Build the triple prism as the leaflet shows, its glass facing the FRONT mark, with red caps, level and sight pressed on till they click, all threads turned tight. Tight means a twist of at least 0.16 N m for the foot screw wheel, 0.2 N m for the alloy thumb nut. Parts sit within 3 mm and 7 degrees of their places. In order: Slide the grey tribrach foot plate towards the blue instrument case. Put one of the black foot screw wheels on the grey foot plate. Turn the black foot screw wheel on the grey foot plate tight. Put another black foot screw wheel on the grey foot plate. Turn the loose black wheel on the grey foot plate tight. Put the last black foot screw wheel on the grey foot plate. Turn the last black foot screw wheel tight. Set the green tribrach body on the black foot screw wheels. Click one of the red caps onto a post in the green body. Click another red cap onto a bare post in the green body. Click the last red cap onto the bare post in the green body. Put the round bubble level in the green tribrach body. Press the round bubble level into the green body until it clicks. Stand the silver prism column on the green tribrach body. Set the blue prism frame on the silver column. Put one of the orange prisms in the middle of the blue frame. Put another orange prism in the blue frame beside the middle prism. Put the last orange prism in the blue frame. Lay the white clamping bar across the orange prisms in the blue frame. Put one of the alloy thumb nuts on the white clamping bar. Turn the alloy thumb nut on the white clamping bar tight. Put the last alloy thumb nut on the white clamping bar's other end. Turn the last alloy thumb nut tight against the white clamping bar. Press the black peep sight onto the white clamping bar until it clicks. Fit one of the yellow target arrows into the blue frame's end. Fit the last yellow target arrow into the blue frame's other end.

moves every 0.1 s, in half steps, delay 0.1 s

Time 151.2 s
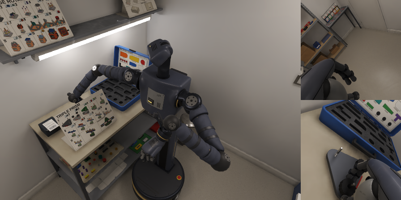C540 R370790567500600500563500578036t515521625i524572626m506571626r490540566l479539560e409689566 L506701386500600500585500553021t515471625i524435625m507435625r490459566l479461560e590698378

R498500500500546500500t502525493i498487496m499488495r500500497l501500497
R498500500500576500500t502528492i498486496m499487495
R500500500500596500500t503526493r500500497
R502500500500604500500t504523493m500488496r500500497l501500497
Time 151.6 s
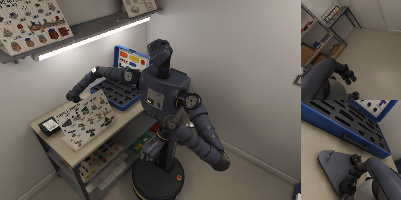C540 R369790567499600500593500538032t514523624i524570625m505570625r490540563l479539557e408694563 L506701386500600500585500553021t515471625i524435625m507435625r490459566l479461560e590698378

R502500500498606500500t504521494i499488497m500489496
R502500500498608500500t503519495i499489498m500491497r500500497
R502500500500608500500t502518496i499490498m500492498r500500497l500500498
R502500500500606500500t502517496i498491498l500500498
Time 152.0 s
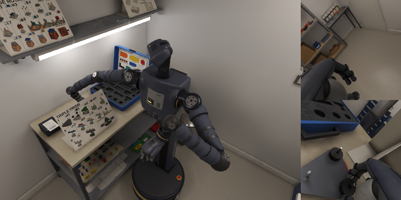C540 R369790567500600500592500460032t514523624i524570625m506570625r490540560l479539554e410701561 L506701386500600500585500553021t515471625i524435625m507435625r490459566l479461560e590698378

R502500502498606500500t502516496i498492498m500493498r500501498
R502500500498604500500t503515497m500494498l500501498
R502500500500602500500t503513497i499493498r500501499
R502500498500598500500r499501499
